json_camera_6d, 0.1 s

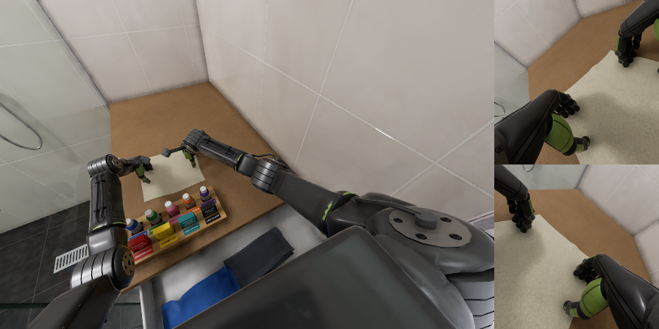R -264 -19 772, -7 65 76, -55 -66 52, 52, tips 15 13 125, 21 80 126, 4 80 125, -12 81 121, -28 83 110. L -431 43 719, 6 60 79, 26 76 -60, 53, tips 15 -13 124, 21 -81 125, 4 -81 125, -12 -80 121, -27 -83 109. Base. Head -25 50. Camera 1416, 0 -64 -77
{"right": {"position": [-0.264, -0.019, 0.772], "rotation": [-0.831, 0.382, -0.404, -0.552, -0.656, 0.515], "gripper": 0.052, "thumb": [0.015, 0.013, 0.125], "index": [0.021, 0.080, 0.126], "middle": [0.004, 0.080, 0.125], "ring": [-0.012, 0.081, 0.121], "little": [-0.028, 0.083, 0.110]}, "left": {"position": [-0.431, 0.043, 0.719], "rotation": [0.964, -0.241, 0.114, 0.260, 0.759, -0.597], "gripper": 0.053, "thumb": [0.015, -0.013, 0.124], "index": [0.021, -0.081, 0.125], "middle": [0.004, -0.081, 0.125], "ring": [-0.012, -0.080, 0.121], "little": [-0.027, -0.083, 0.109]}, "base": [0.000, 0.000, 0.000], "head": [-0.437, 0.872]}

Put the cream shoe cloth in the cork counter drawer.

{"right": {"position": [-0.264, -0.015, 0.775], "rotation": [-0.832, 0.382, -0.403, -0.551, -0.656, 0.516], "gripper": 0.052, "thumb": [0.015, 0.014, 0.125], "index": [0.021, 0.080, 0.126], "middle": [0.004, 0.080, 0.125], "ring": [-0.012, 0.080, 0.121], "little": [-0.027, 0.083, 0.109]}, "left": {"position": [-0.430, 0.045, 0.723], "rotation": [0.964, -0.241, 0.114, 0.260, 0.759, -0.597], "gripper": 0.053, "thumb": [0.015, -0.012, 0.124], "index": [0.021, -0.081, 0.125], "middle": [0.004, -0.081, 0.126], "ring": [-0.012, -0.081, 0.122], "little": [-0.027, -0.083, 0.109]}, "base": [0.000, 0.000, 0.000], "head": [-0.440, 0.872]}
